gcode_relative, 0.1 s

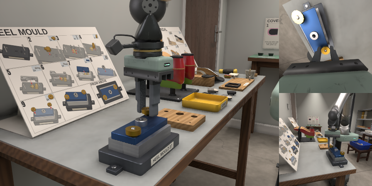R 426 -329 880, 1 0 -100, -25 -97 0, 29. Camera 919 -36 1060, -82 -52 -24, -54 84 -1

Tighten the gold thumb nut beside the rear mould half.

G91 G1 X0.0 Y0.0 Z0.0 A0.0 B-0.1 C7.8 S43.9
